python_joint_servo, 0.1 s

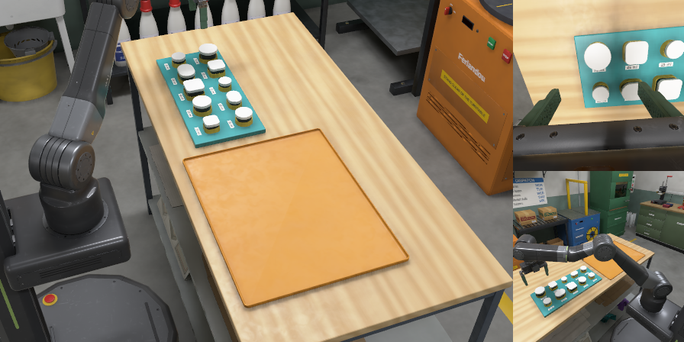R joints -51 59 24 0 96 52, 555 514 998, 1 0 -100, 0 -100 0, 110. Torso joints 388. Base. Camera 68 -1273 2015, 27 69 -67, 94 -35 1
arm.servo_j([-0.897, 1.033, 0.423, -0.004, 1.679, 0.899])
arm.gripper.move(0.110)
torso.move(0.388)
base.move(0.000, 0.000, 0.000)

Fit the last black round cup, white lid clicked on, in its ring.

arm.servo_j([-0.923, 0.975, 0.447, -0.003, 1.716, 0.927])
